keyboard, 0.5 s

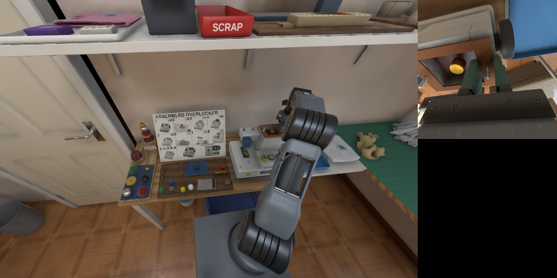R 402 509 558, 1 100 1, 99 -2 10, 23. Base. Camera 749, 0 73 68, 100 0 0

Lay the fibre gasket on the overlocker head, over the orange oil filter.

> f2 x23
